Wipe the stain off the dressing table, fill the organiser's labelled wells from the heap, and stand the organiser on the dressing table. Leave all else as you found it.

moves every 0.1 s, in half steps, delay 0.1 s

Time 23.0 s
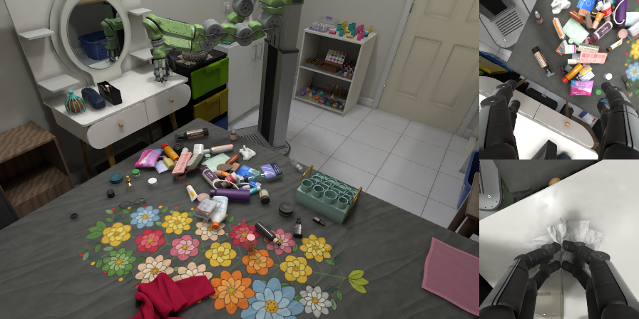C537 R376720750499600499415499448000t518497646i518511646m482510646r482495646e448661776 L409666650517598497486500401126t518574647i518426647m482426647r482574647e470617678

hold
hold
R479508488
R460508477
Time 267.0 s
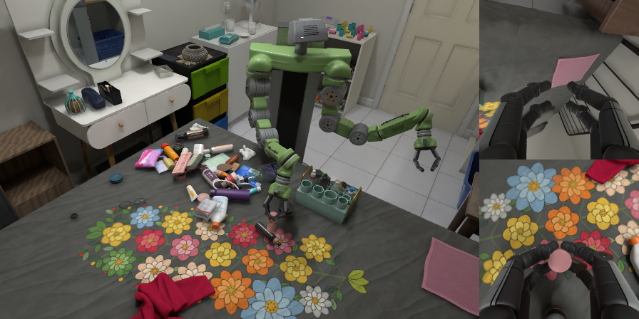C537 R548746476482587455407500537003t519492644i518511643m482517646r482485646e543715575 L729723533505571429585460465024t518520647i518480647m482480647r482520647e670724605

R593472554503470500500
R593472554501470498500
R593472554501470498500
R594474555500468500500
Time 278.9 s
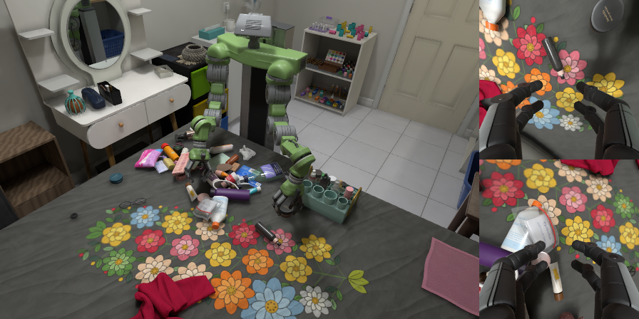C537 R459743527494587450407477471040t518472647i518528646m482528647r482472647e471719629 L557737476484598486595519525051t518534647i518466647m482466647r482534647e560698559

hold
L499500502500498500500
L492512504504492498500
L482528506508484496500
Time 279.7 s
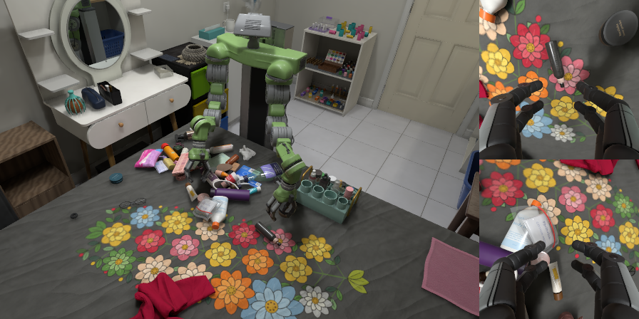C537 R459743527494587450407477471040t518472647i518528646m482528647r482472647e471719629 L551747478490599492589512544051t518534647i518466647m482466647r482534647e556700558

L464558506510470488500
Re500498497 L476540506506478492500e481518492
L488518505
hold
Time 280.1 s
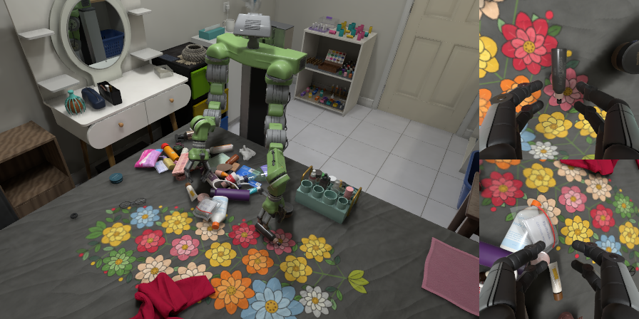C537 R459743527494587450407477471040t518472647i518528646m482528647r482472647e471719629 L544760479499600500577501563051t518534647i518466647m482466647r482534647e550703556

L499496502498500499500
hold
hold
hold
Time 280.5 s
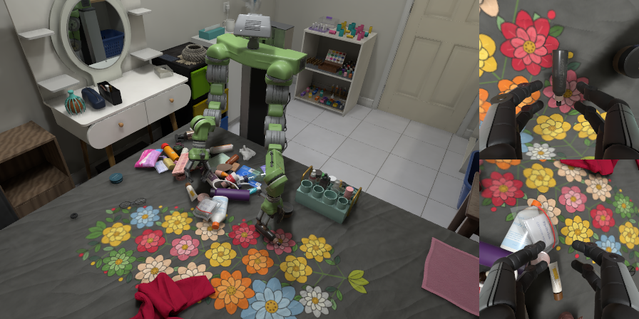C537 R459743527494587450407477471040t518472647i518528646m482528647r482472647e471719629 L543761479500600500576500564051t518534647i518466647m482466647r482534647e550704556

hold
L502512501
L502530501
L503550503
L503560503
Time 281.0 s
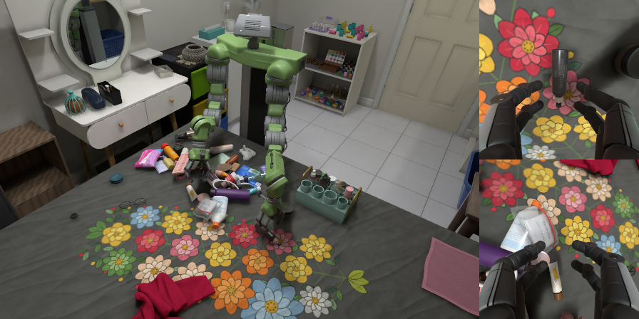C537 R459743527494587450407477471040t518472647i518528646m482528647r482472647e471719629 L543764479500600500577500564051t518534647i518466647m482466647r482534647e550706556

L500562503499500502500
L500556503
L500542503
L500528503
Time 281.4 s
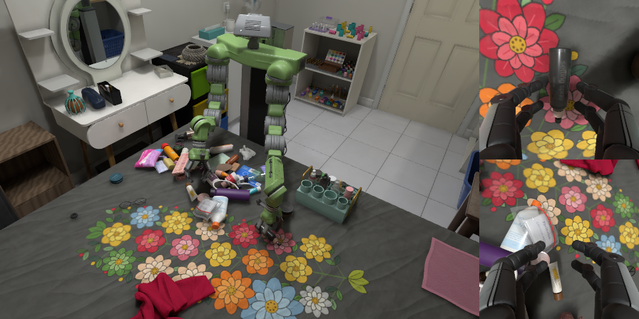C537 R459743527494587450407477471040t518472647i518528646m482528647r482472647e471719629 L544776479500600500577500564051t518534647i518466647m482466647r482534647e550712556

L499512502500502500500
hold
hold
L500498503
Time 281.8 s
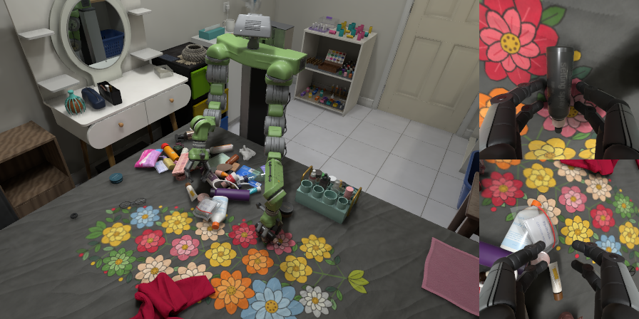C537 R459743527494587450407477471040t518472647i518528646m482528647r482472647e471719629 L544781479500600500577500564051t518534647i518466647m482466647r482534647e550713556

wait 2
Lt500495500i500506500m500505500r500495500
hold
Lt500495500m500505500r500495500
Lt500495500i500506500m500505500r500495500
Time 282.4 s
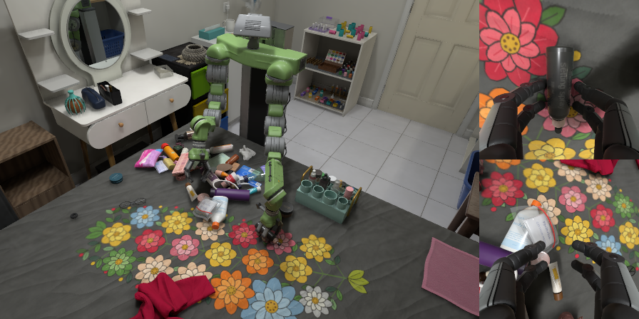C537 R459743527494587450407477471040t518472647i518528646m482528647r482472647e471719629 L544781479499600500577500564043t518530647i518471647m482470647r482530647e550713556

Lt500495500i500506500m500505500r500494500
Lt500495500i500506500m500505500r500494500
Lt500495500i500506500m500505500r500494500
Lt500499499i500503499m500501499r500498499
Lt500491497i500514495m500512496r500487496
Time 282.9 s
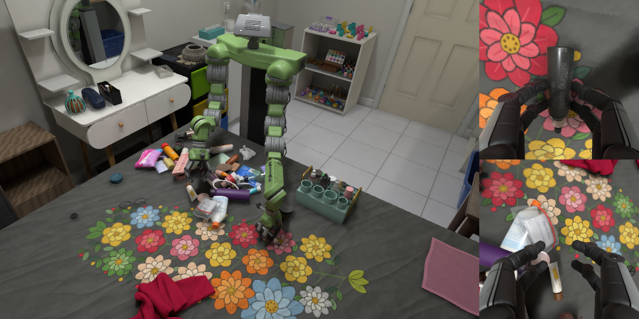C537 R459743527494587450407477471040t518472647i518528646m482528647r482472647e471719629 L544780479499600500577500564033t518525647i518475648m482475647r482525647e550713556

Lt500484494i500525490m500523491r500477491
Lt500478492i500531486m500530488r500470487
Lr500470487
L500486503
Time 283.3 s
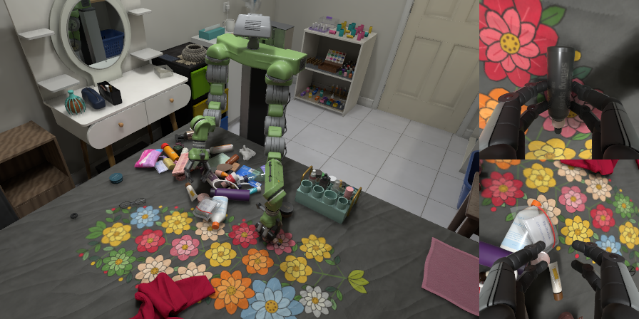C537 R459743527494587450407477471040t518472647i518528646m482528647r482472647e471719629 L544781479499600500577500564030t518523646i518477646m482477646r482523646e550713556

L500470503
L506444505498496496500
L518418510498492490500
L540408518497482479500
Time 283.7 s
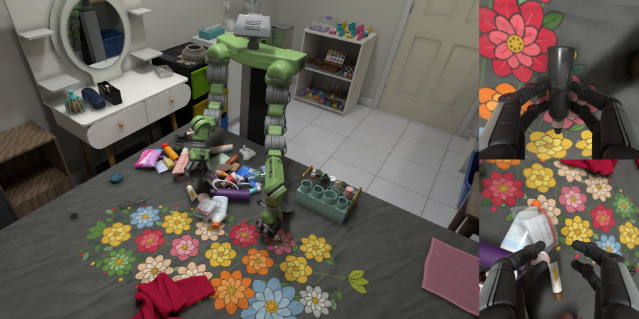C537 R459743527494587450407477471040t518472647i518528646m482528647r482472647e471719629 L545773479502600499576499565030t518523646i518477646m482477646r482523646e550711557

L567424529495472465500
Re500498497 L584440536493464455500e496504530
L592448540490464450500
L592448540488464449500
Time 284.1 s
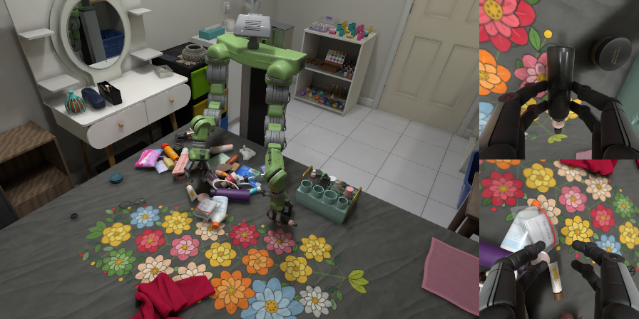C537 R459743527494587450407477471040t518472647i518528646m482528647r482472647e471719629 L562757486531595497556485581030t518523646i518477646m482477646r482523646e550709564

L592448540488466449500
L592448540487466447500
L594450540487468447500
L594452540485470446500
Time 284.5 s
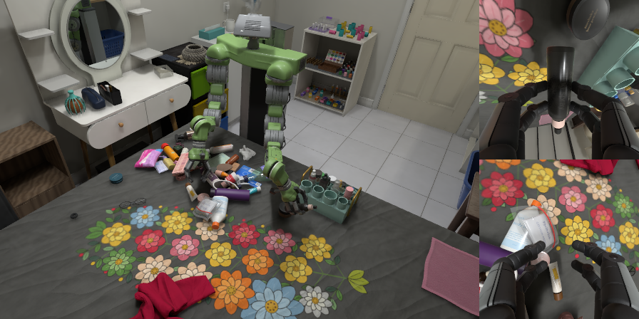C537 R459743527494587450407477471040t518472647i518528646m482528647r482472647e471719629 L582747494563578500528478593030t518523646i518477646m482477646r482523646e550713569

L594454540485474446500
L596456541485476443500
L599458541485476443500
L599462541485478440500
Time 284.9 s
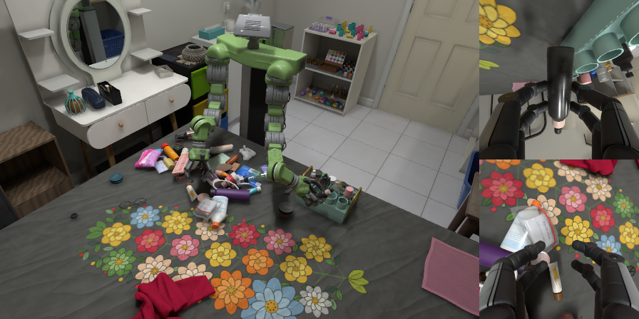C537 R459743527494587450407477471040t518472647i518528646m482528647r482472647e471719629 L601738500584553505506482598030t518523646i518477646m482477646r482523646e552717573

L600464542485482440500
L600476542487486440500
L599494541487488440500
L578514531490492453500
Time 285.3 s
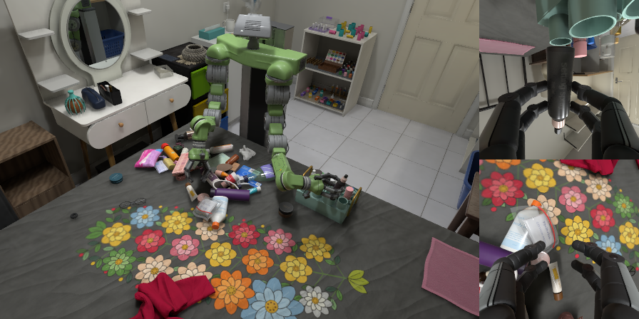C537 R459743527494587450407477471040t518472647i518528646m482528647r482472647e471719629 L622732508598517513488494599030t518523646i518477646m482477646r482523646e556725577

L543528517496496473500
L512524507
L500512503500502497500
hold
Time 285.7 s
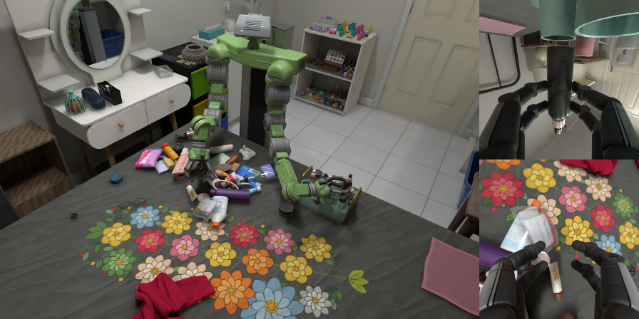C537 R459743527494587450407477471040t518472647i518528646m482528647r482472647e471719629 L630736511599501515485499599030t518523646i518477646m482477646r482523646e560730578

L500498503
hold
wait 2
L503498500
L504500498
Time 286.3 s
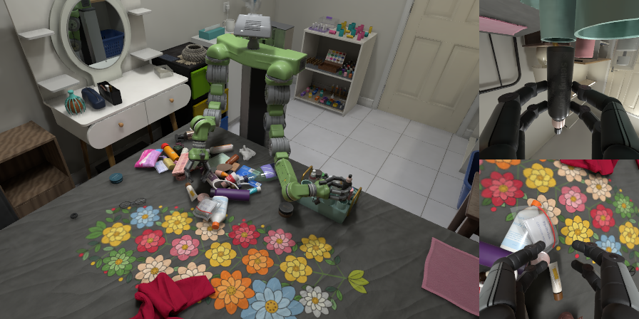C537 R459743527494587450407477471040t518472647i518528646m482528647r482472647e471719629 L630736511599501515485500599030t518523646i518477646m482477646r482523646e560730579

L503508500
L500518503
L500528503
L500534503
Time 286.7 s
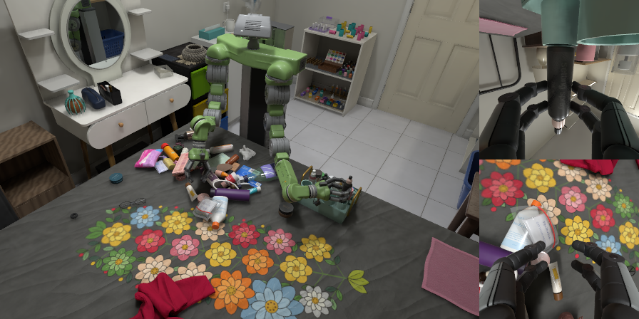C537 R459743527494587450407477471040t518472647i518528646m482528647r482472647e471719629 L631739511599500515485499599030t518523646i518477646m482477646r482523646e560731578

L499540502
L499536502
L499522502
hold
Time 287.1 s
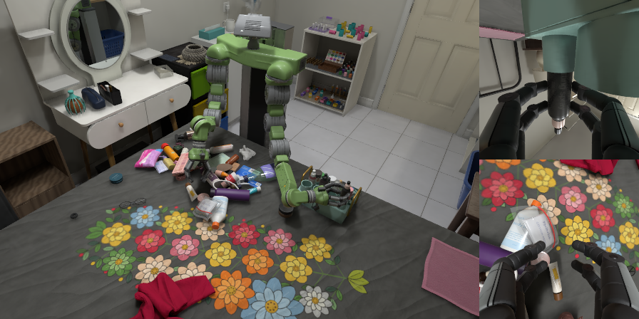C537 R459743527494587450407477471040t518472647i518528646m482528647r482472647e471719629 L630746511599500515485500599030t518523646i518477646m482477646r482523646e560732577

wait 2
Lt500489497i500516495m500515496r500484495
Lt500499500i500501500m500501500r500499500
Lt500501500i500499500m500499500r500501500
Lt500501500i500499500m500499500r500501500
Lt500502500i500499500m500499500r500502500
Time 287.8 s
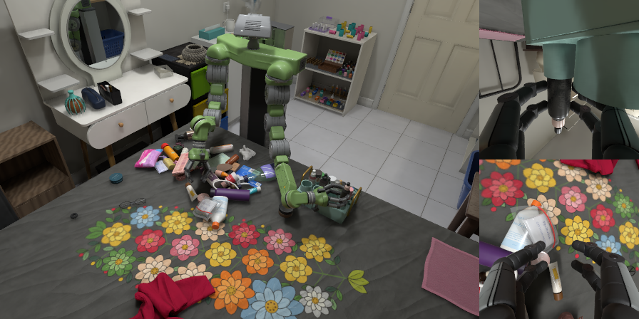C537 R459743527494587450407477471040t518472647i518528646m482528647r482472647e471719629 L630748511599501515485500599033t518525647i518475647m482475646r482525647e560732577

Lt500502500i500498500m500498500r500502500
L500498503t500503499i500497499m500497499r500503499
Lm500498500
Lt500501500i500498500r500502500
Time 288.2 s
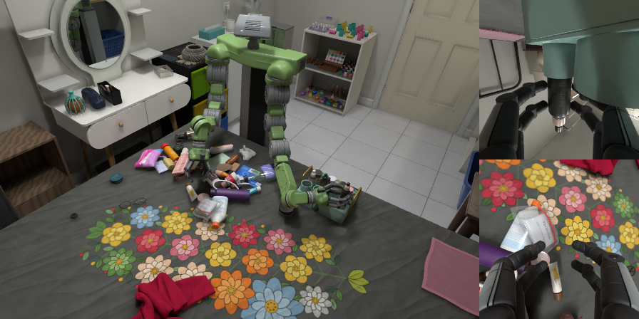C537 R459743527494587450407477471040t518472647i518528646m482528647r482472647e471719629 L630747511599500515485500599039t518528646i518473646m482473646r482527646e560732577

Lm500499500
L493494499m500499500
L480490499
L460480495t500501500
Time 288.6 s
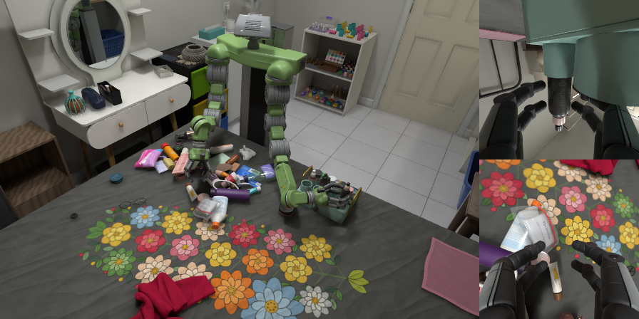C537 R459743527494587450407477471040t518472647i518528646m482528647r482472647e471719629 L630747511599500515485499599041t518528646i518471647m482471646r482529646e560732577

L438470493
L435460490
L451460493
L473470498
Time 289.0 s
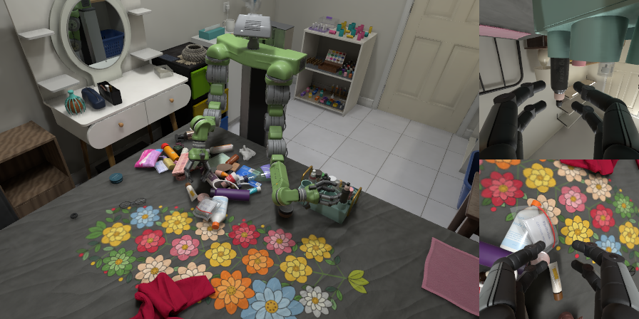C537 R459743527494587450407477471040t518472647i518528646m482528647r482472647e471719629 L618741509599501515485500599042t518529646i518471647m482471646r482529647e556732577

L489484501
hold
hold
hold
R494482498499508507500 L491502511502506507500t500506500i500494500m500494500r500506500
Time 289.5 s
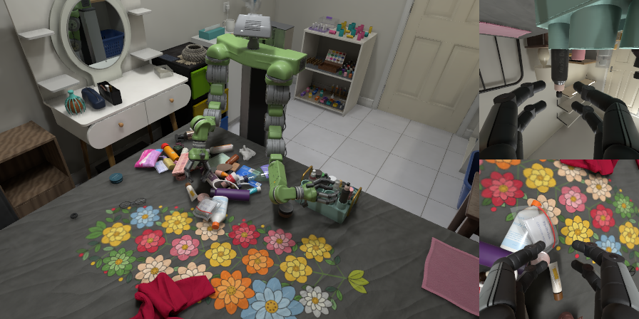C537 R459743527494587450407477471040t518472647i518528646m482528647r482472647e471719629 L616738509599501515485499599042t518529646i518471647m482471646r482529647e555731576

R484464494500518516500 L477506515506514515500t500511500i500488500m500488500r500511500
R467446499499532526500 L452510507510522522500t500512500i500488500m500488500r500512500
R447440508500540534500e512482489 L428508492512528523500e480494540
R429436519502546541500e518470481 L409510481515528523500t500503500m500496500e486494520
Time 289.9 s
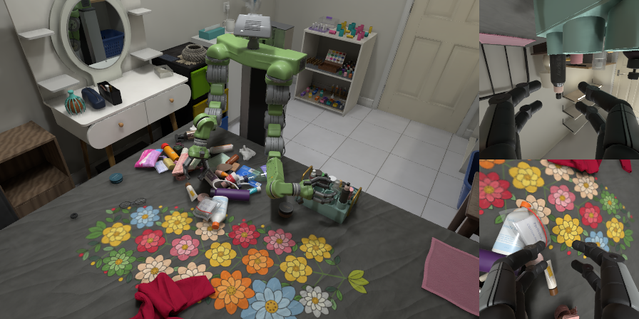C537 R454735527475585453407465486040t518472647i518528646m482528647r482472647e474715626 L609740510599511504497493600064t518540647i518461647m482461646r482539647e552731585

R419438531503548544500 L399508478516528521500i500498500
R419442544504548542500 L396508478515528520500
R420442553504548542500 L393506481515526520500
R422440560505546541500 L392502483516524518500
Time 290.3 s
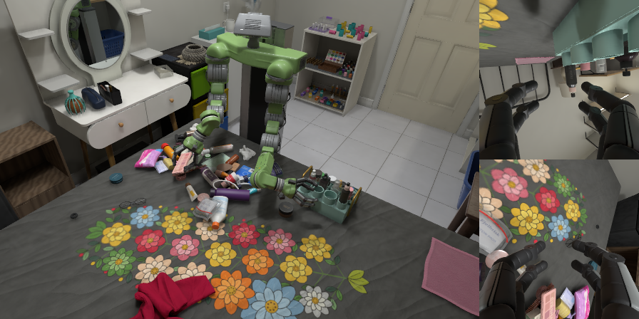C537 R438725533443575466419443511040t518472647i518528646m482528647r482472647e475710624 L590743505596525487517484597067t518542647i518458647m482459646r482542647e548731588

R425444562506544539500 L394502487514524517500
R428444565508544540500 L393502491514526517500
R431444570508544540500 L389502496516526516500
R439442574509544539500 L386502499517526514500
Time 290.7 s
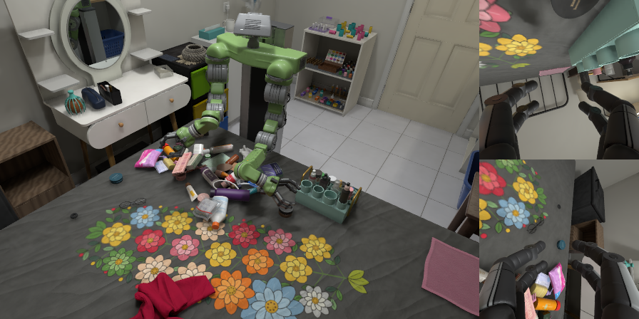C537 R422712546417556492445422530040t518472647i518528646m482528647r482472647e475706623 L567744502588539474537477590068t518542647i518458647m482458646r482542647e542729589

R442440576509544539500 L385502503515526513500
R446440580511544540500 L387500507515524513500
R449440583514544540500 L389500512515524513500
R455438585515544541500 L388500516515526513500
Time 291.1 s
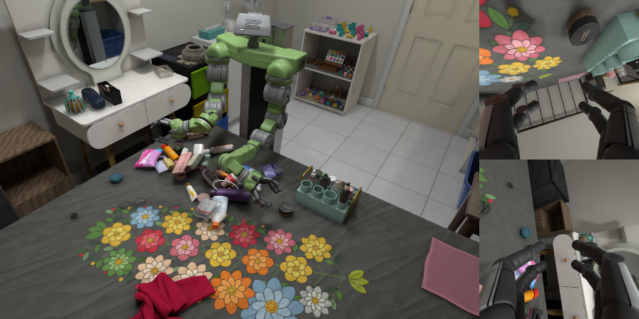C537 R410699562407531522478409536040t518472647i518528646m482528647r482472647e473703622 L543745502579550463555471578068t518542647i518458647m482458646r482542647e536726589

R460438586515546541500 L388500522517526511500
R465438586518546541500 L390498526518526510500
R470434587519548542500e463510495 L390498528518526510500e465472502
R475434586522548542500e459524499 L392498533517526511500e465472505
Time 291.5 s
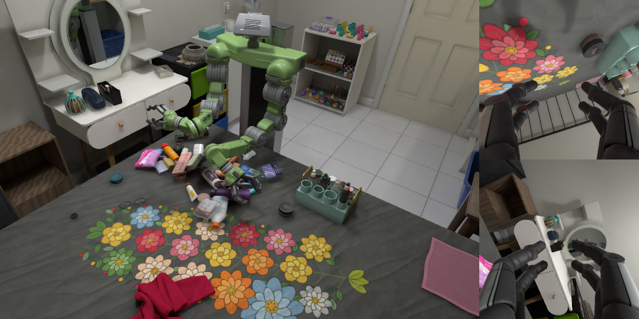C537 R401684582417496555520405524040t518472647i518528646m482528647r482472647e466703622 L516746507565562456572467560068t518542647i518458647m482458646r482542647e527721590

R481436586524548540500 L394498537517526511500e463476503
R486438582525550542500 L394498542516526508500e464480506
R490440575528548541500 L398498545518526507500e462476508
R495442569530548538500 L398498550518526507500
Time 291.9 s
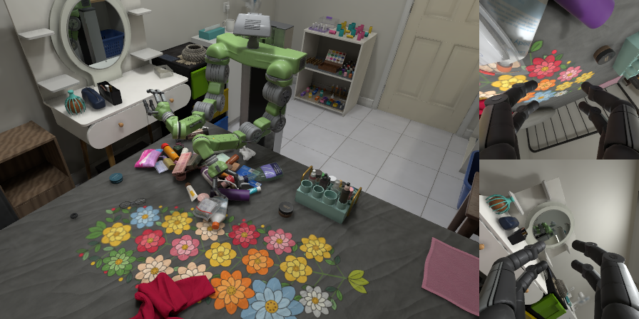C537 R399671598441469574548412501040t518472647i518528646m482528647r482472647e459706623 L496746513554570453583466544068t518542647i518458647m482458646r482542647e521718591

R499444564532548537500 L401496553516526508500
R501450558532548537500 L404498558516528508500
R500454550531544534500 L410498558516526506500
R500472531522530521500 L445498538510516503500
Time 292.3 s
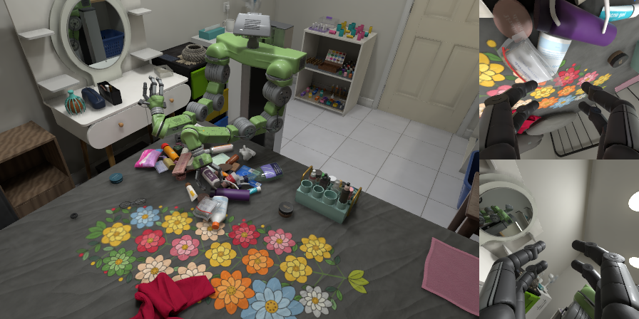C537 R399659611479440577563431464040t518472647i518528646m482528647r482472647e449710629 L475746525541578452591466523068t518542647i518458647m482458646r482542647e514713594

R501490511 L480496515
R504498501502502501500
L504498498
hold
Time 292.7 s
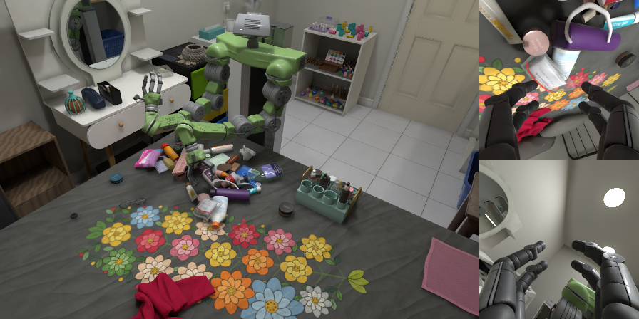C537 R400655614495432573563441449040t518472647i518528646m482528647r482472647e445711632 L467746530537580453593466515068t518542647i518458647m482458646r482542647e511711595

hold
L503498500
R503498503 L504500498
hold
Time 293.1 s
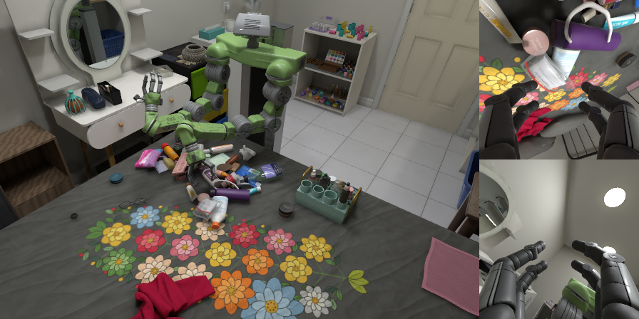C537 R400655614495432573563441450040t518472647i518528646m482528647r482472647e445711632 L468746529537580453593466515068t518542647i518458647m482458646r482542647e511711595

hold
hold
R503484515515518513500 L464496530506512502500
R503468528529538524500 L429496558513522503500
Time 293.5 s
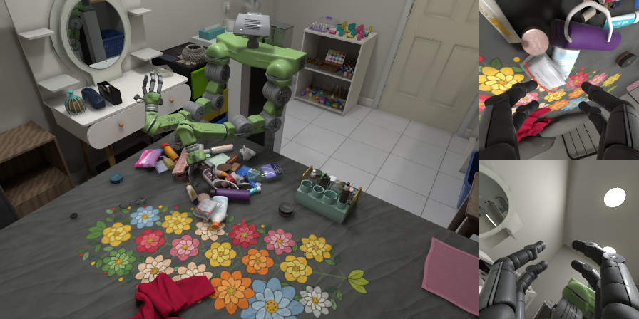C537 R401654615500429571563445445040t518472647i518528646m482528647r482472647e444712633 L465746531535581453593466512068t518542647i518458647m482458646r482542647e510710596

R497464534535546529500 L412496575517528504500
R495468527539546528500 L415496577517528504500
R493472520542546525500 L421496580517528504500
R492476516540548523500 L424494582517528504500
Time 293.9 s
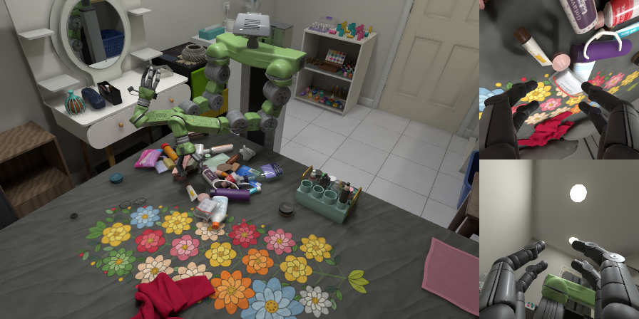C537 R400647620534416543547476415040t518472647i518528646m482528647r482472647e436714643 L447746547524587457594468489068t518542647i518458647m482458646r482542647e503705600

R487480515542548522500 L428496586517530504500
R481486510543548520500 L431496589517530504500
R475490508543548517500 L437498591517528504500
R470492508543548515500 L440496593517528504500e471488528
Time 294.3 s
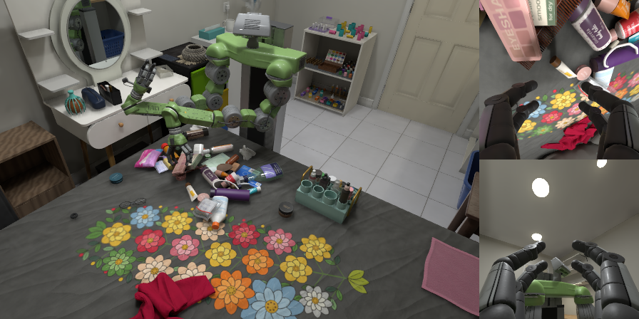C537 R397644621553416506520505402040t518472647i518528646m482528647r482472647e431714652 L434745564516592463591472468068t518542647i518458647m482458646r482542647e499702604

R464498509542548512500 L445498597516530503500e473490529
R458502509544550510500 L446496599516530503500e473488529
R451504512543550507500 L452496601517530501500e474486531
R444508514543550505500 L457500605517530501500
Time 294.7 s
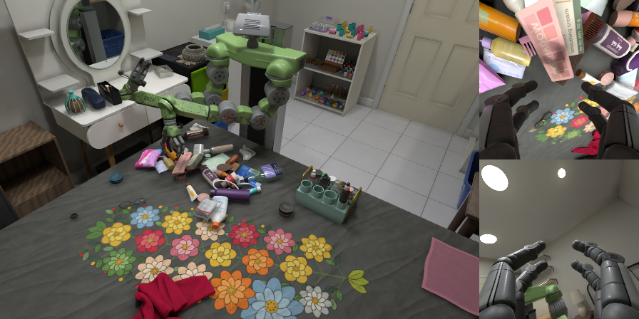C537 R389645621554425462484536408040t518472647i518528646m482528647r482472647e427713663 L421745584508596472582478447068t518542647i518458647m482458646r482542647e493699611

R441512518543550505500 L463502607517530501500
R435516522541552503500 L467504608517530501500
R430518528541552501500 L473506608517530501500
R427520535540552499500 L477510609517530501500
